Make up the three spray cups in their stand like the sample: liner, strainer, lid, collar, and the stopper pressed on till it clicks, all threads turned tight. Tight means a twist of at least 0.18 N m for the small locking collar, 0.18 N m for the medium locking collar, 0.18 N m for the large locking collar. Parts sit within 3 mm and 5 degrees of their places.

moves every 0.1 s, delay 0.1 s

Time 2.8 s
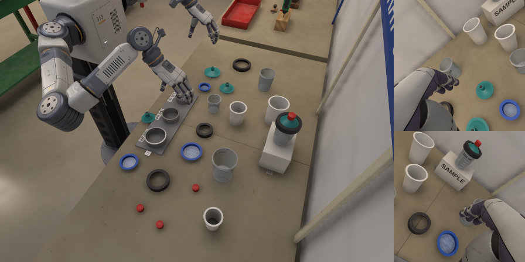C551 R480649414500600500592500461096t515488623i521606624m504606625r487607622l472604602e397631374 L503645499500600500408500539096t515512623i521394624m504394625r487393622l472396602e492619589

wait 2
R501501503502500500500
R501503507505500500500
R502505512509500500500e498501499
R503506517512500500500e498500499
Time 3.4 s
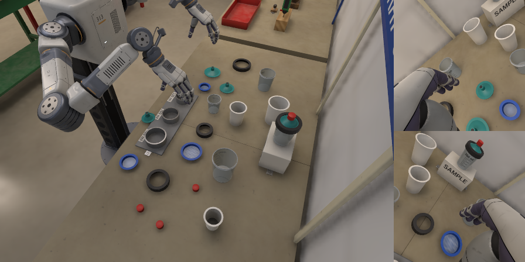C551 R480650417500600506592503461096t515488623i521606624m504606625r487607622l472604602e397632374 L503645499500600500408500539096t515512623i521394624m504394625r487393622l472396602e492619589

R503505522516500500500e499501500
R503505528520500501500e499505500
R503504533525501501500e500504501
R503503536529502502500e498503500
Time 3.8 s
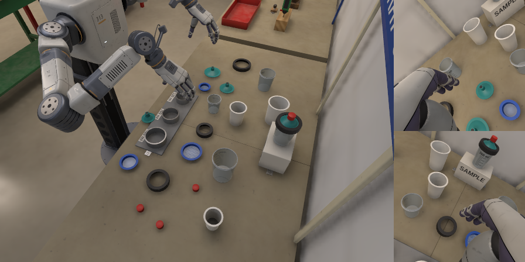C551 R481651431498593537592516464096t515488623i521606624m504606625r487607622l472604602e397633374 L503645499500600500408500539096t515512623i521394624m504394625r487393622l472396602e492619589

R502499539532504504500e498505500
R502493541536506506500e498506500
R503487542540508507500e499506501
R504481540543510509500e497506500
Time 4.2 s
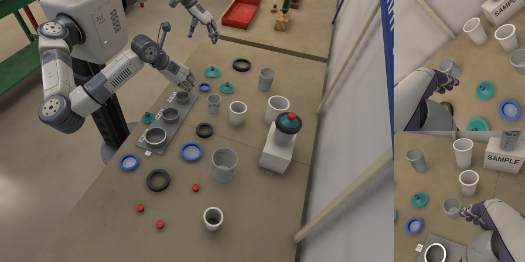C551 R482648447496569573587538469096t515488623i521606624m504606625r487607622l472604602e397634374 L503645499500600500408500539096t515512623i521394624m504394625r487393622l472396602e492619589

R506474535546512512500e497506500
R509467529550514516500e498507501
R514462520552516519500e498507501
R519460509554517522500e497508501
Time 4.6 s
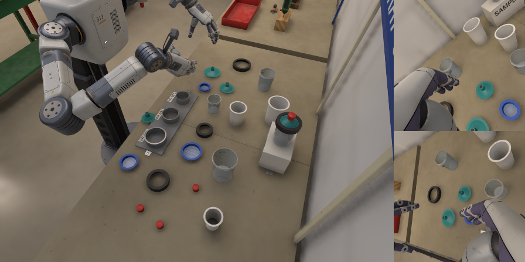C551 R485634460505510599571569490096t515488623i521606624m504606625r487607622l472604602e396637375 L503645499500600500408500539096t515512623i521394624m504394625r487393622l472396602e492619589

R524460497556519524500e498509502
R529462485556519526500e497509501
R532464478556518527500e500508502
R533467474556517527500e504505503
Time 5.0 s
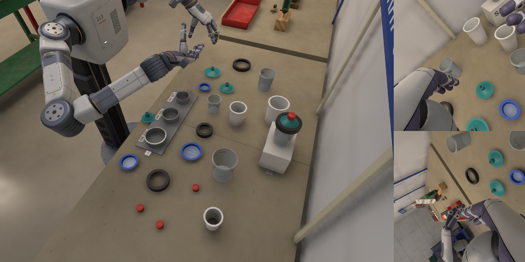C551 R499614454542442570543580542096t515488623i521606624m504606625r487607622l472604602e395640375 L503645499500600500408500539096t515512623i521394624m504394625r487393622l472396602e492619589

R533474472555516527500e505505503
R532485470553515527500e506504503
R531493471551514527500
R527498478548514527500
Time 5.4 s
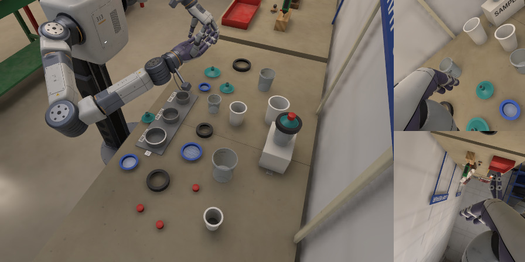C551 R512607441572433517531553579096t515488623i521606624m504606625r487607622l472604602e398641377 L503645499500600500408500539096t515512623i521394624m504394625r487393622l472396602e492619589

R522502489543512527500e516496505
R516507499538510528500e517494505
R511515505534509529500
R505525510532509531500
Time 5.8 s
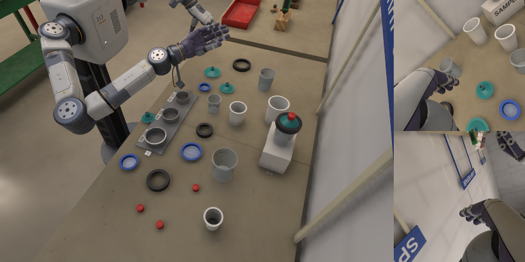C551 R520612438592468476530517594096t515488623i521606624m504606625r487607622l472604602e405640379 L503645499500600500408500539096t515512623i521394624m504394625r487393622l472396602e492619589

R501532511529508533500
R497537507528509535500e514493505
R494538497530512535500
R492540486534517536500
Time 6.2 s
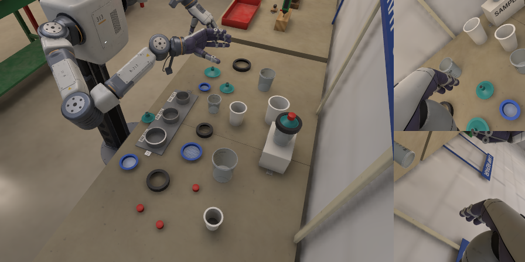C551 R519628439589525462540496592096t515488623i521606624m504606625r487607622l472604602e410637381 L503645499500600500408500539096t515512623i521394624m504394625r487393622l472396602e492620589

R491538479536521536500
R487534478536522534500
R483529482534522532500
R480525488530520529500
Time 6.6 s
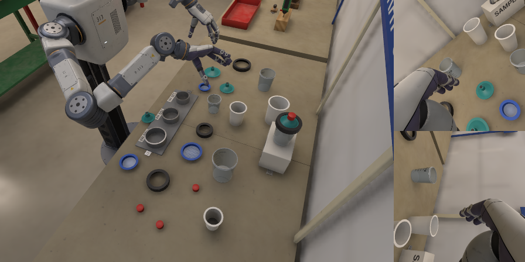C551 R513644432553578467570482569096t515488623i521606624m504606625r487607622l472604602e412638382 L503645499500600500408500539096t515512623i521394624m504394625r487393622l472396602e492620589

R479519494526518526500
R480514497522516523500e502505503
R482511499519513521500
R484508500515510518500
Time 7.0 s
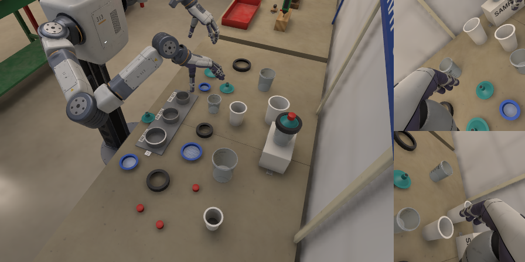C551 R504651431517598488588490547096t515488623i521606624m504606625r487607622l472604602e412639383 L503645499500600500408500539096t515512623i521394624m504394625r487393622l472396602e492619589

R486505500511508514500
R490502500508506510500
R493501500506504507500
hold
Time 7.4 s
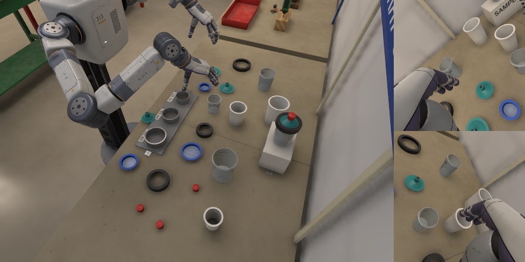C551 R498652431500600500593500538096t515488623i521606624m504606625r487607622l472604602e412639383 L503645499500600500408500539096t515512623i521394624m504394625r487393622l472396602e492619589

hold
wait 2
Rr500499500
Ri501500500m501500500r500480501l501492504
Ri502500500m502500500r501448487l503463506
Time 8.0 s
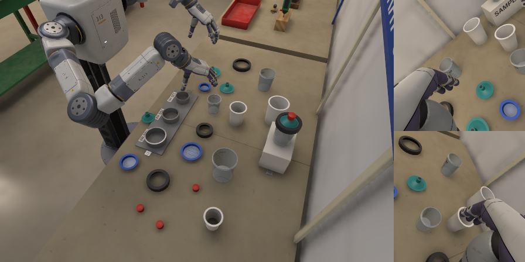C551 R498653431500600500593500538096t515488623i521606624m504606625r487601622l472603603e412639383 L503645499500600500408500539096t515512623i521394624m504394625r487393622l472396602e492619589

Ri502500500r502438457l507439486
Rr502460447l506448460
Rl504475456
Rr501499488l500497475
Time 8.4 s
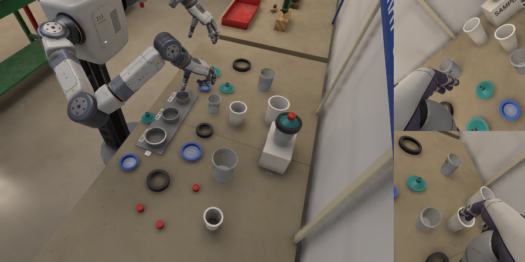C551 R498653431500600500592500538096t515488623i523606624m506606625r490540571l479538571e412639383 L503645499500600500408500539096t515512623i521394624m504394625r487393622l472396602e492619589

Rr500500498l500500492
R500501501t500505501i500493501m500495500r500500497l500500495
R503504503
R507509507500499500500t500506501m500495500
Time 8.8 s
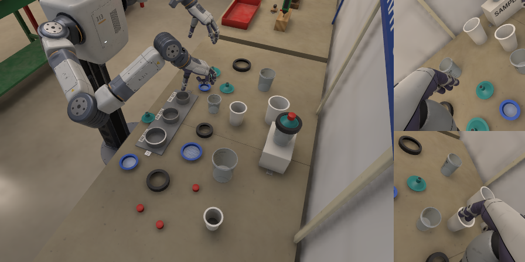C551 R499654432500600500592500538093t515492624i523599625m506602625r490540567l478539560e413640383 L503645499500600500408500539096t515512623i521394624m504394625r487393622l472396602e492619589

R515518513500498500500t500505501m500499500
R523526520500497500500t500512502i500495501m500495500r500500498l501501498
R528533525500497500500t499500500i501500500m500498500r500500499l501500500
R530536527500496500500t500497499r500500501
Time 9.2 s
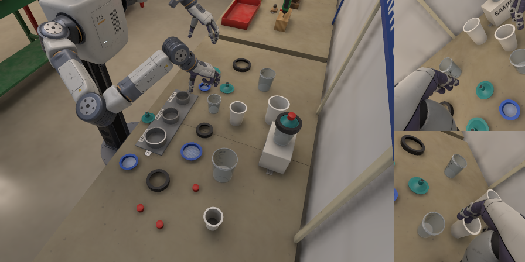C551 R507662439500600500591500541082t515500626i523596626m506598625r490540565l479539559e419644389 L503645499500600500408500539096t515512623i521394624m504394625r487393622l472396602e492619589

R528536525500496500500r500500501
R524533521500497500500
R516525514
R509516509500499499500
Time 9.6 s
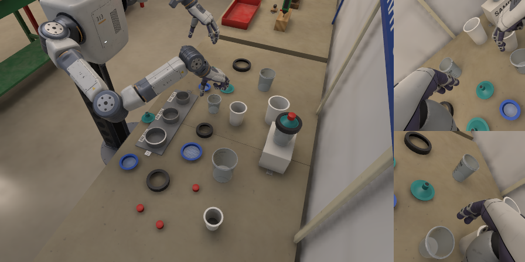C551 R516675447499600500589501545089t515495624i524598625m506599625r490540566l479539560e426649397 L503645499500600500408500539096t515512623i521394624m504394625r487393622l472396602e492619589

R504508504
hold
hold
hold
R500508499t500506500i500495500m501495500
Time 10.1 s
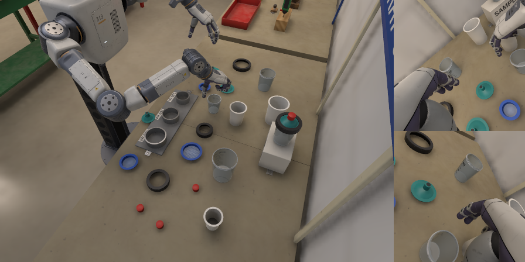C551 R517677448500600500589500545089t515495624i524598625m506599625r490540566l479539560e426650398 L503645499500600500408500539096t515512623i521394624m504394625r487393622l472396602e492619589

R500517499
R499523500t500506500i500495500m500495500
R499523500t500501500i500499500m500499500
R500518500t500511501i499495501m500495500r500500499l500500499
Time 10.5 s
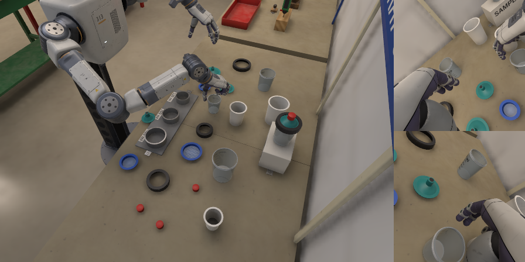C551 R517685448500600500589500545077t515501624i524593625m506593625r490540566l479539560e425653399 L503645499500600500408500539096t515512623i521394624m504394625r487393622l472396602e492619589

R500513500t500502500i500498500m500497500r500500499l500501500
R500506500t500511500i500495500m500495500r500500499l500500499
Rt500497500i500500499m500499500r500500501l500500501
Rt500496500m500501500
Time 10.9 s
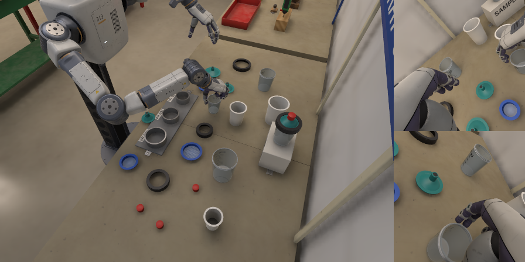C551 R517688448500600500589500545064t515509625i524588625m506589625r490540566l479539559e424655399 L503645499500600500408500539096t515512623i521394624m504394625r487393622l472396602e492619589

Ri500502500
Rm500501500
Rt500503500i500494500m500495500l500500499
Ri500495500
R501501500t500504500i500495500m500495500
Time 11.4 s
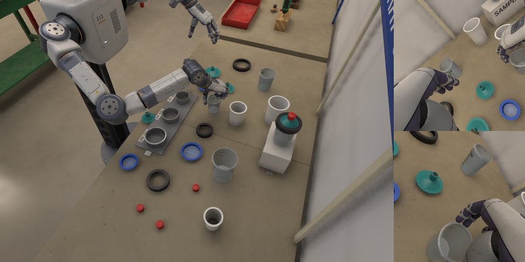C551 R517688448500600500589500545067t515505625i524587625m506588625r490540566l478539560e424655399 L503645499500600500408500539096t515512623i521394624m504394625r487393622l472396602e492619589

Rt500503500i500495500m500495500
Rt500503500i500495500m500495500
Rt500503500i500495500m500495500
Rt500503500i500495500m500495500
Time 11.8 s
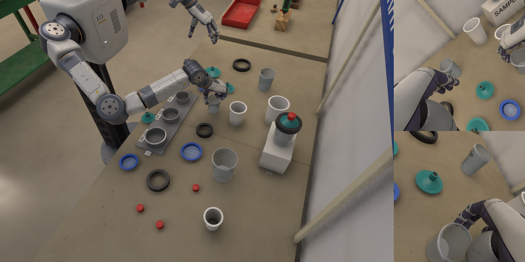C551 R517689448500600500589500545057t515509625i524581625m506581625r490540566l478539559e424655399 L503645499500600500408500539096t515512623i521394624m504394625r487393622l472396602e492619589

Rt500499500i500501500m500495500
Rt500504500i500499500m500499500r500500499
Rt500510499i500497499m500498499r500500497l501500498
Rt501517498i499493499m500495498
Rt501515499r500500497l501501497
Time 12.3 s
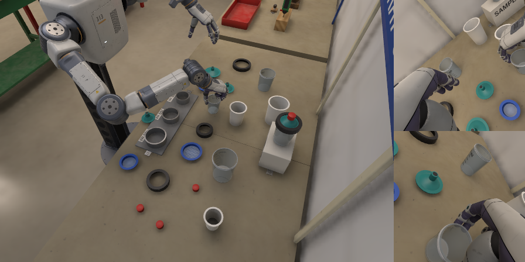C551 R517689448500600500589500545055t515510624i524580625m506580625r490540564l479539558e424655399 L503645499500600500408500539096t515512623i521394624m504394625r487393622l472396602e492619589

R499496500t500515499i499490500m500491499r500500497
R498490501r500500497l501501498
R493483503r500500497l500500498
R484477507i499492499r500500497l500500498
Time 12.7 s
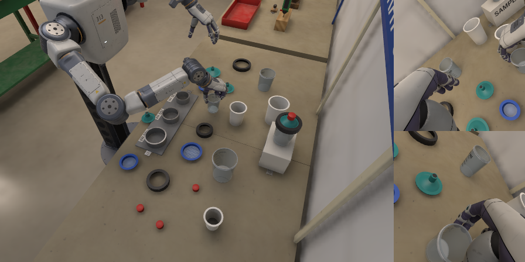C551 R516685449500600500589500545054t515510624i524579626m506579626r490540561l479540555e424654399 L503645499500600500408500539096t515512623i521394624m504394625r487393622l472396602e492619589

R471475512
R459478518t501516499r500501497l500501498
R451484521
R447486523
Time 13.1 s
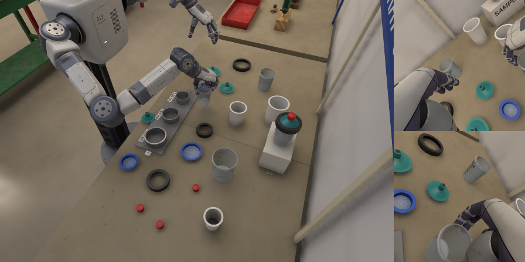C551 R501677455501600500589499545054t515510624i523579626m506579626r490541558l478541552e419653394 L503645499500600500408500539096t515512623i521394624m504394625r487393622l472396602e492619589

R449489522r500501499l500501498e485499488
R454492520
R466497515
R478501510r499501499
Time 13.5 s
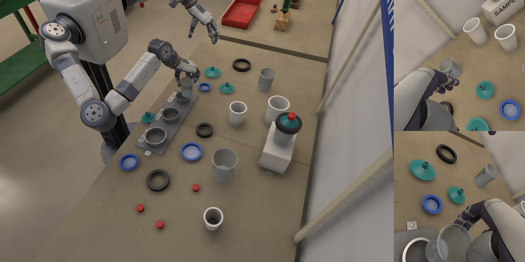C551 R482673463501600500589499545054t515510625i523579626m506579626r490542557l478542551e413654390 L503645499500600500408500539096t515512623i521394624m504394625r487393622l472396602e492619589

R490503505
R496502502
hold
hold
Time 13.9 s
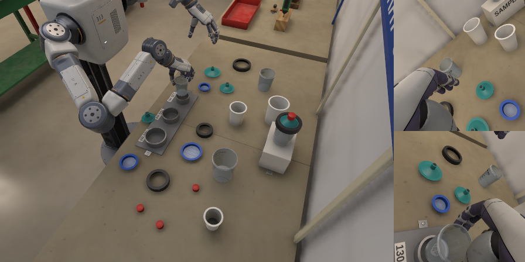C551 R480674463500600500589500545054t515510625i523579626m506579626r490542556l478542551e412655389 L503645499500600500408500539096t515512623i521394624m504394625r487393622l472396602e492619589

hold
R501505500
R502511501501500500500
R501520501
R500525500
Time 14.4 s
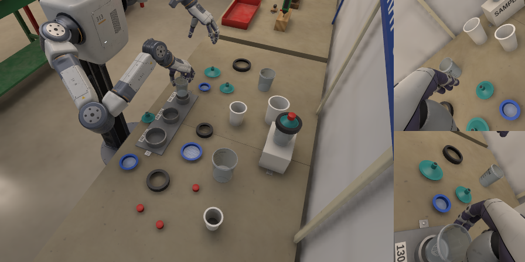C551 R481677464500600501589500545054t515510625i523579626m506579626r490542556l478542551e411657390 L503645499500600500408500539096t515512623i521394624m504394625r487393622l472396602e492619589

R500523499
R500517499
R500510500
R500506500
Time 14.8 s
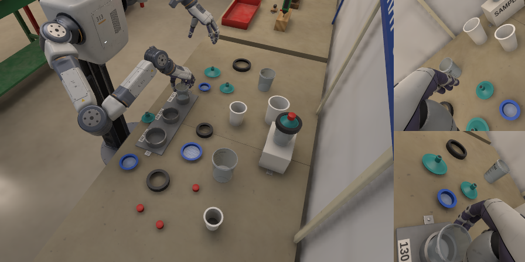C551 R481685463500600501589500545054t515510625i523579626m506579626r490542556l478542551e409660390 L503645499500600500408500539096t515512623i521394624m504394625r487393622l472396602e492619589

R500504500
R500503500
R500502500
hold
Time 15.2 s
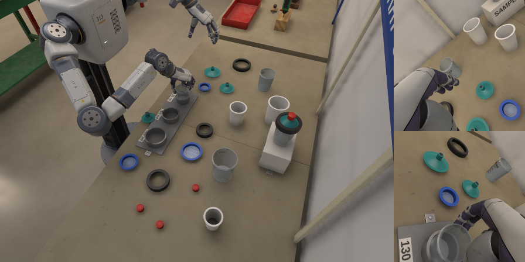C551 R481687463500600501589500545054t515510625i523579626m506579626r490542556l478542551e408661390 L503645499500600500408500539096t515512623i521394624m504394625r487393622l472396602e492619589

hold
R500501500t501508500i500496500m500496499
Rt500501500i500500501m500499500
Rt500498500i500502500m500502500
Rt500496500i500504500m500504500
R500500500t500491500i500512499m500514500r500499502l500499501
R500498500t500480498i500522499m500524499r501497503l501498505
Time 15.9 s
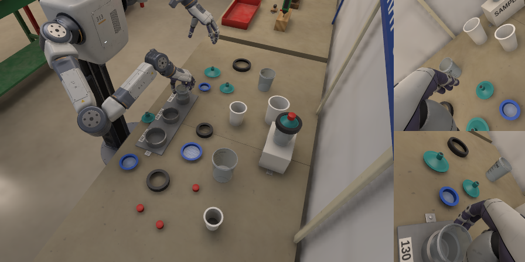C551 R481687463500600501589500545065t515504625i524585626m506585626r490542556l478542551e408661390 L503645499500600500408500539096t515512623i521394624m504394625r487393622l472396602e492619589

R500492500t500485499i500517500r500499506l500499504
R501486499499500500500i500509499m500511499r500499504l501498504
R503478494499501500500i500503499r500500503l501499504
R506473485499502500500r500500502l501499504
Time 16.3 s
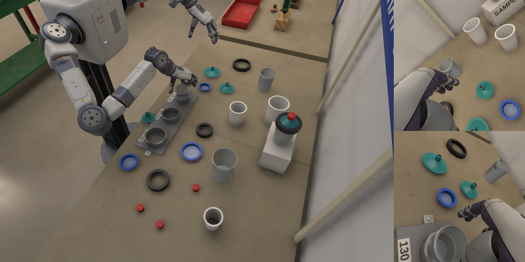C551 R482680462500600500589500545096t515489623i524603625m507604625r490540562l479539557e410658390 L503645499500600500408500539096t515512623i521394624m504394625r487393622l472396602e492619589

R512476471500504500500r500500502
R517482458500506500500r500500502
R519489450500508500500r500500502l500500501
R521492446500508500500r500500502
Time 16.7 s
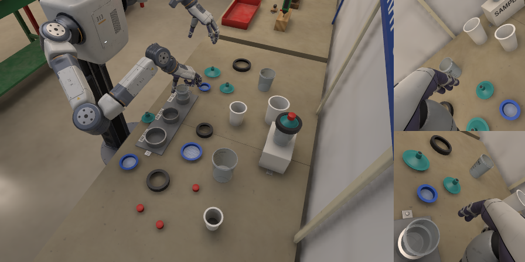C551 R488674445500600500593500537096t515489623i524604625m507604625r490540565l479539559e408653385 L503645499500600500408500539096t515512623i521394624m504394625r487393622l472396602e492619589

R522494445500508500500
R522494445500508500500
R522494444500509500500
R522494445500509500500
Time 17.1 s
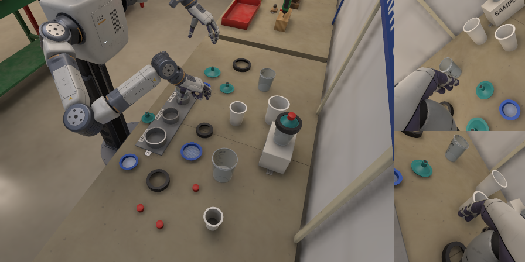C551 R497671424499600500597500526096t515489623i524604625m507604625r490540566l479539560e404649382 L503645499500600500408500539096t515512623i521394624m504394625r487393622l472396602e492619589

R522495445500509499500
R522495445499508499500
R522494445499508500500
R522494445500508500500e510487500
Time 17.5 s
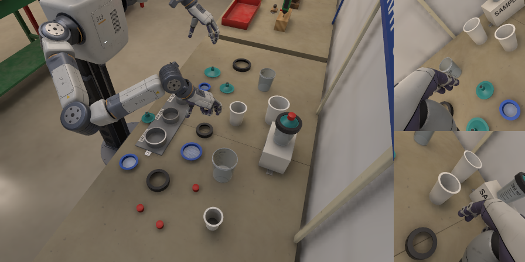C551 R505669404500600500599500516096t515489623i524604625m507604625r490540566l479539560e406646381 L503645499500600500408500539096t515512623i521394624m504394625r487393622l472396602e492619589

R522494445500508500500
R522494445499509499500
R522494446499509499500
R521495446499508500500
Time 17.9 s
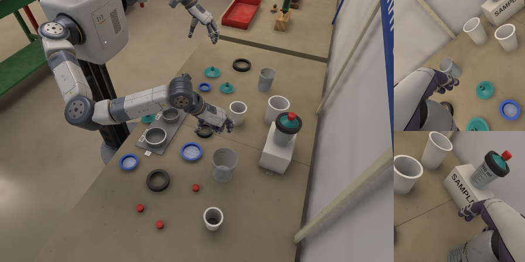C551 R514667382500600500600500505096t515489623i524604625m507604625r490540566l479539560e412640383 L503645499500600500408500539096t515512623i521394624m504394625r487393622l472396602e492619589

R520497450499507500500
R518499458499506500500
R512502471499505500500
R507503484
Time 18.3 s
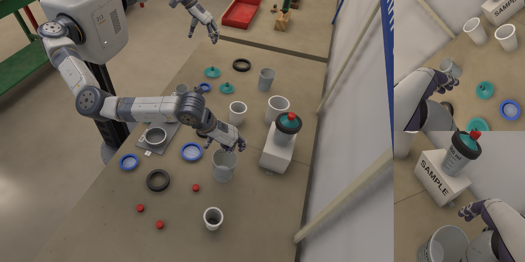C551 R522667365499600500600501496096t515489623i524604625m507604625r490540566l479539560e421634388 L503645499500600500408500539096t515512623i521394624m504394625r487393622l472396602e492619589

R503503493
hold
hold
hold
R500508500t500501500i500499500m500499500
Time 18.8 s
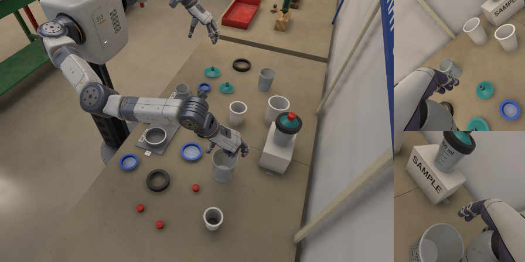C551 R522667364500600500600500495096t515489623i524604625m507604625r490540566l479539560e422634389 L503645499500600500408500539096t515512623i521394624m504394625r487393622l472396602e492619589

R500517500
R500523500
R500523501i500499501
R500519500
